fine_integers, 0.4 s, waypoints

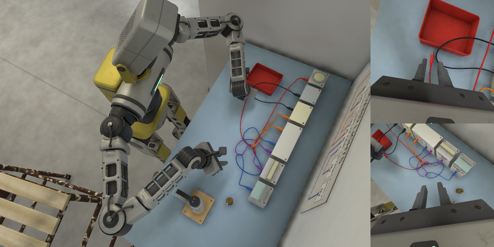R 405 -153 240, 38 38 -84, 71 -70 0, 27. L 392 257 54, 8 49 -87, 99 -16 0, 27. Base. Camera 525 -426 1274, -27 32 -91, 92 37 -14
40532,-15294,24047,-26051,-10947,-7568,2683,39211,25729,5413,-20980,-17834,-5631,2688,0,0,0

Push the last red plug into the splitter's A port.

40543,-15302,24041,-26051,-10946,-7567,2683,39216,25453,1947,-20734,-17897,-5582,1835,16,0,-6
